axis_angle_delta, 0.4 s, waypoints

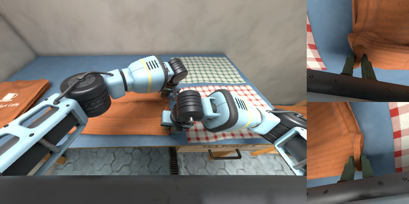R 404 -73 816, 14 14 -98, -5 -99 -15, 16. L 604 -64 817, 26 13 -96, 4 99 14, 17. Base. Head 0 52. Camera 205 0 1254, 62 0 -78, 0 -100 0

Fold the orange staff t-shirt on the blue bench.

right position: 0.1 0.6 -0.2; rotation: 0.96 -0.25 0.09 0.2; gripper: 0.6
left position: 0.1 0.7 -0.3; gripper: 0.6
base: 0.0 0.0 0.0
head: -0.1 -0.1
